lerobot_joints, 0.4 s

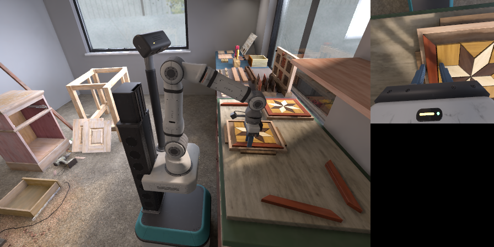R joints 1 -2 119 0 64 -2, 427 -9 65, -1 0 -100, -2 100 0, 36. Torso joints 248. Base. Camera 247 -730 630, -15 83 -54, 99 14 -5
{"j1.pos": 1.2, "j2.pos": -2.4, "j3.pos": 118.9, "j4.pos": -0.2, "j5.pos": 63.9, "j6.pos": -2.0, "grip.pos": 33, "t1.pos": 248.4, "forward.pos": 0.0, "left.pos": 0.0, "turn_left.pos": 0.0}

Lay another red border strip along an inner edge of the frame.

{"j1.pos": 1.2, "j2.pos": -2.8, "j3.pos": 118.3, "j4.pos": -0.2, "j5.pos": 64.8, "j6.pos": -2.0, "grip.pos": 29, "t1.pos": 248.4, "forward.pos": 0.0, "left.pos": 0.0, "turn_left.pos": 0.0}
